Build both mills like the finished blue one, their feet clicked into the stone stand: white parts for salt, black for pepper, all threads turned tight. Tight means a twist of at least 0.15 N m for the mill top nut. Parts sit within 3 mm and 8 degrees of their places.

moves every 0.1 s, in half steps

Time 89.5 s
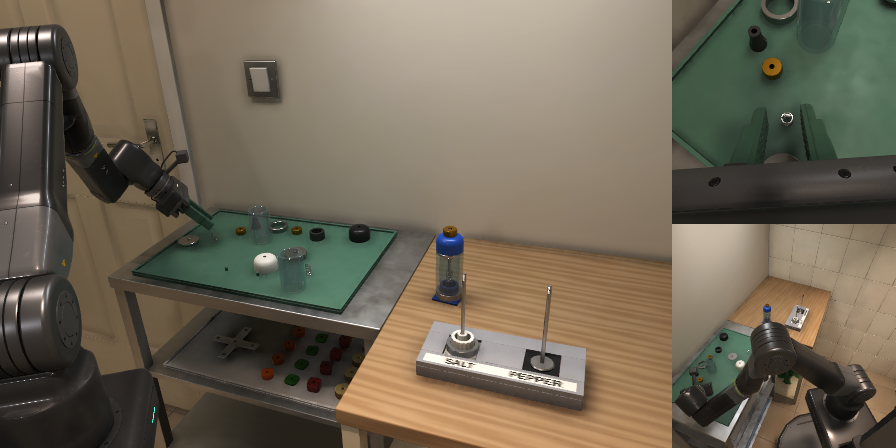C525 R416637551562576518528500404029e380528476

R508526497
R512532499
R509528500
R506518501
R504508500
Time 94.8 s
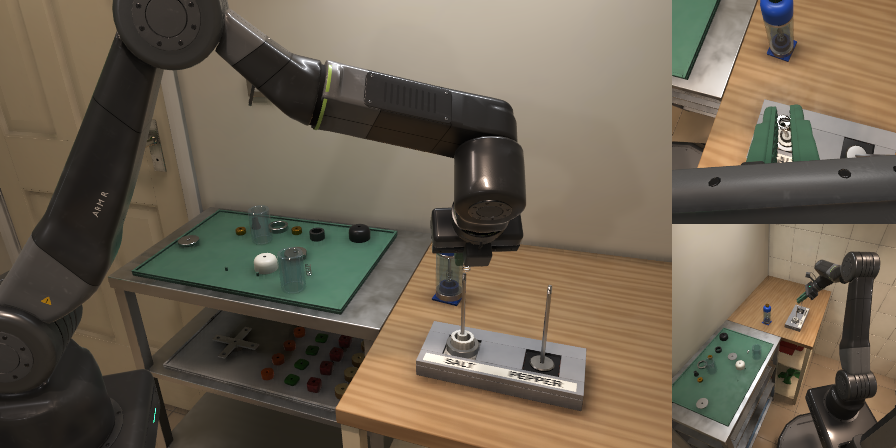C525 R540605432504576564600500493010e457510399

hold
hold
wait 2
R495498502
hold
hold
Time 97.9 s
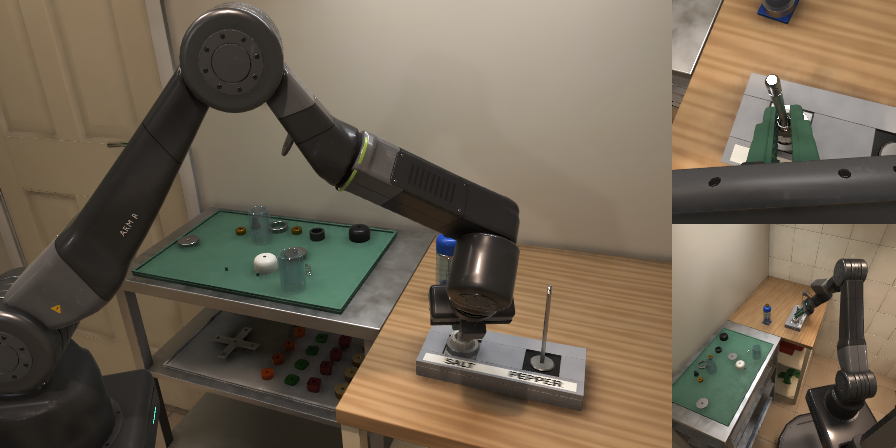C525 R539633432505576564600500493010e471521400

hold
hold
hold
hold
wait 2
R498498499
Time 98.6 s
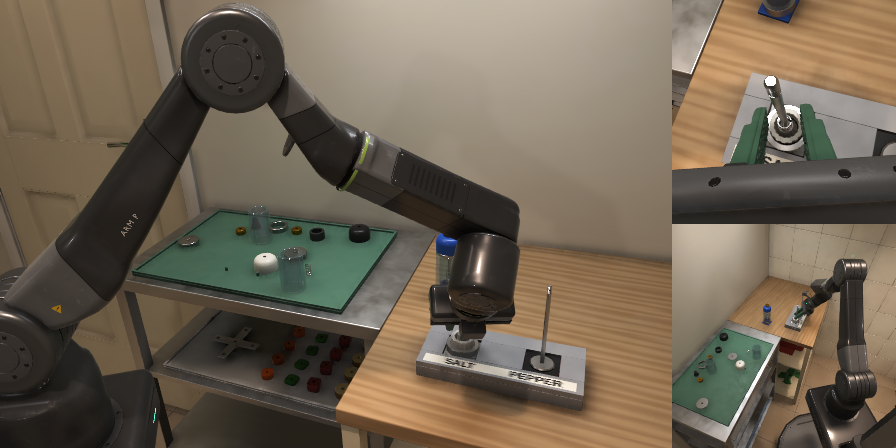C525 R539634432504577564600501493028e471521400

hold
hold
R497488492
R496474480
R488452464498500499500
R474440460
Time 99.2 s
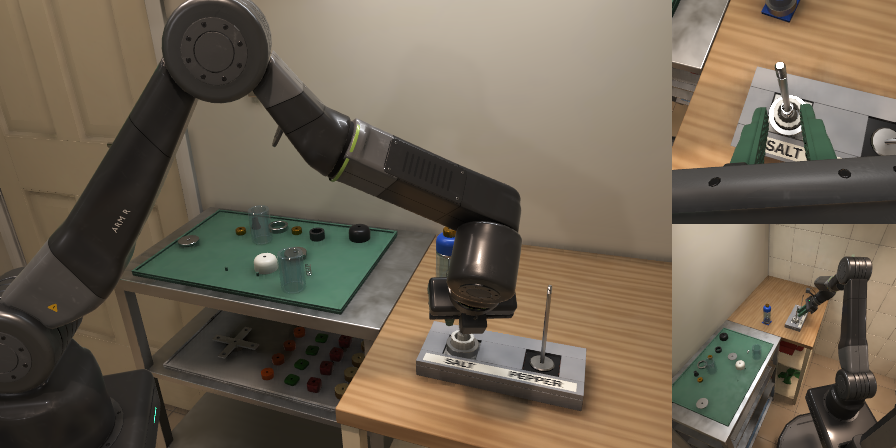C525 R537626427504577564600500493028e467518398

R446448484494502499500
R419468514488502501500
R408486540487502501500
R409498551487504501500
R411502557488504501500
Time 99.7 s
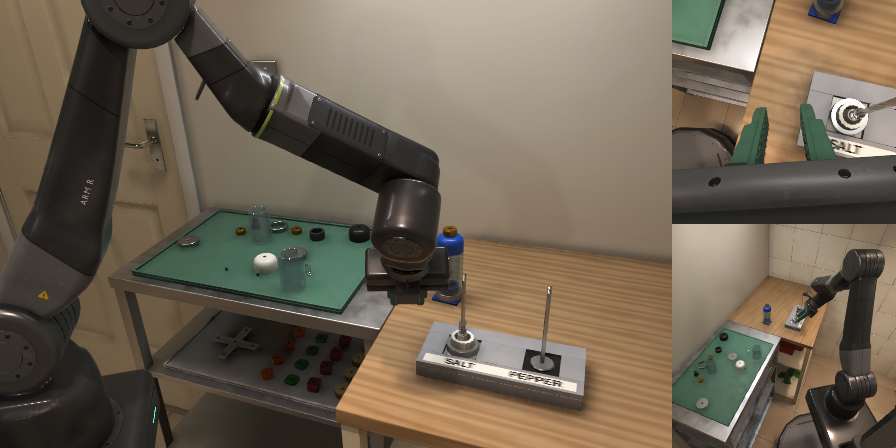C525 R515621434506583555599500490028e449504402

R413502557488502501500
R414502560486502502500
R417502563486502502503
R418502566488502501500
R421502568488504501505
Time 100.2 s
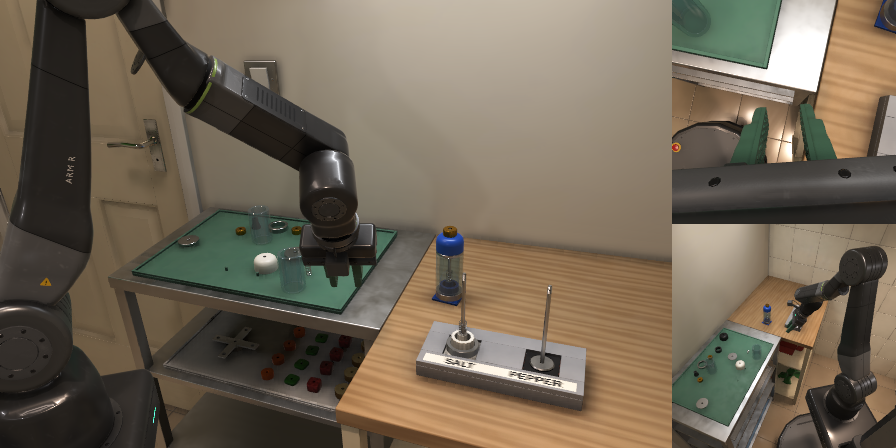C525 R493622452506589545599500487028e432497411

R426502572488504503500
R427502575488502503507
R430500578488502501500
R433502580487504501503
R439502582488504503500
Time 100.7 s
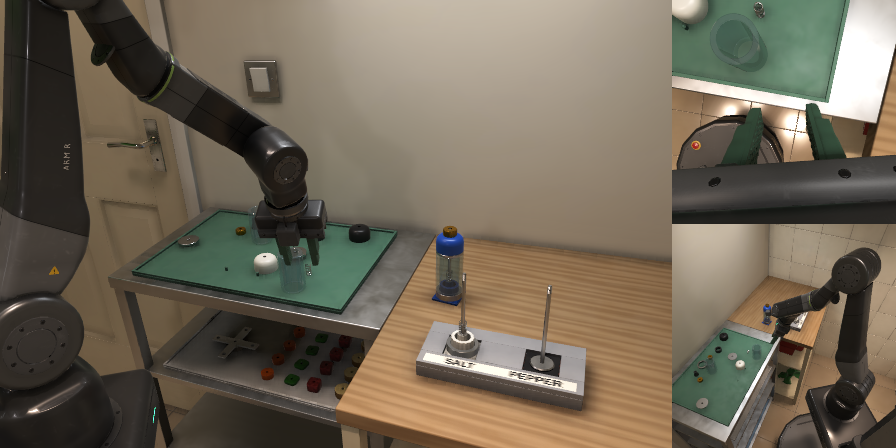C525 R474623473506594532599499484038e420496421

R443502584488504503503
R446502585488504503500
R447500588488502503504
R453500591490502502500
R457502590490504502504
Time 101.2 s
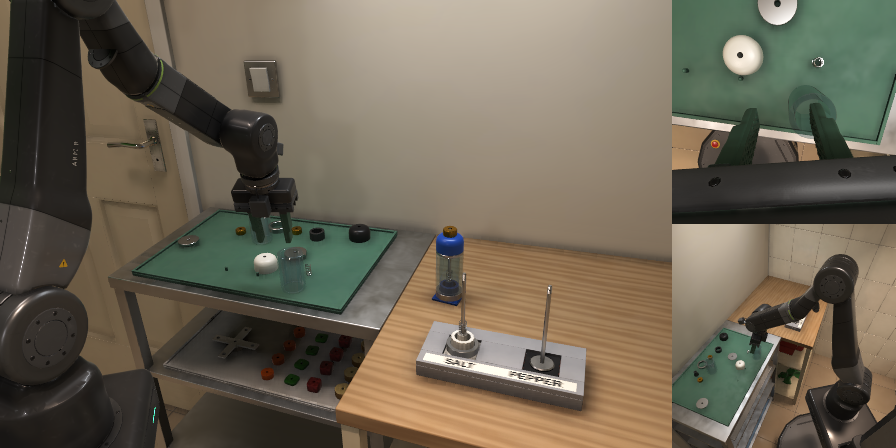C525 R460623498504598521598500481049e415499435

R459502591488504503500
R462500595488502503504
R468500595490502502500
R471500594490504502505
R474500596489504504500
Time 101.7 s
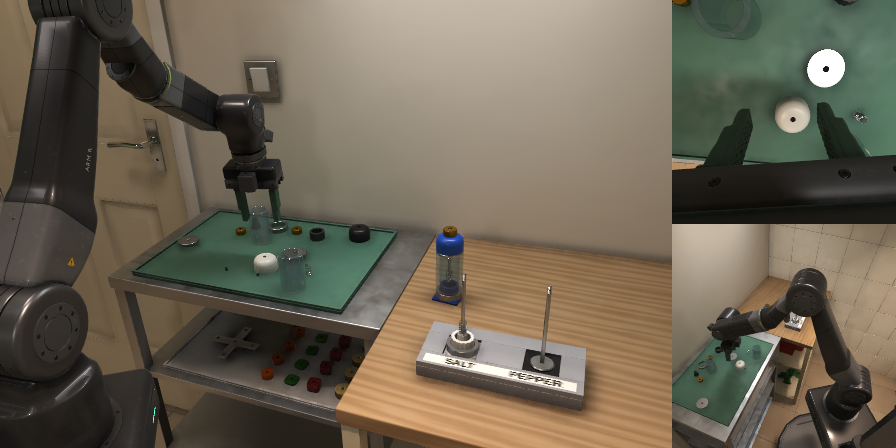C525 R450624525503600509598499478058e412508453

R475502599489502504504
R478502593490502502500
R482500584492502503500
R487498562495502502500
R493500536497502501500
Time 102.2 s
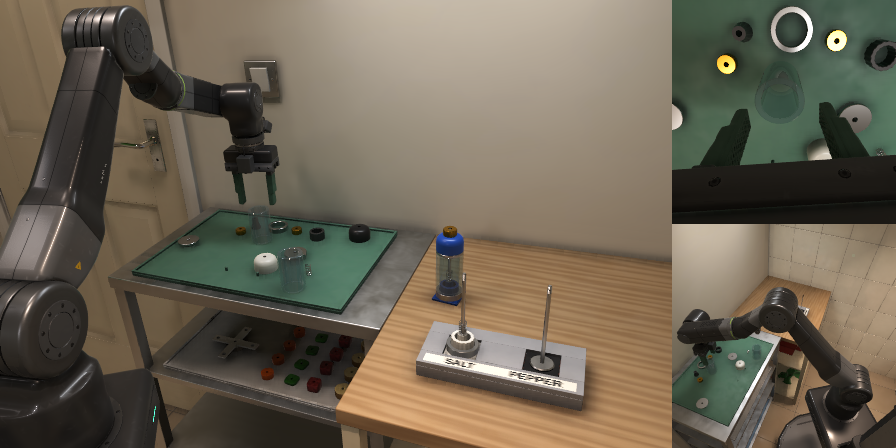C525 R446624547500600500597500476062e411523471

R495498515
hold
hold
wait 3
R500498496
R502498495
